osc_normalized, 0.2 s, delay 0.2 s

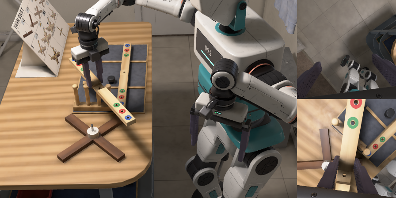R 513 -204 188, -1 0 -100, -98 -21 1, 36. L 310 390 321, 0 0 -100, 67 -74 0, 128. Base. Camera 789 1193 1287, -25 -72 -65, -94 35 -3

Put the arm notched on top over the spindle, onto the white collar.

[0.154, 0.139, -0.166, -0.001, -0.009, 0.094, 0.60, 0.000, 0.000, 0.000, 0.000, 0.000, 0.000, -1.00, 0.000, 0.000, 0.000]
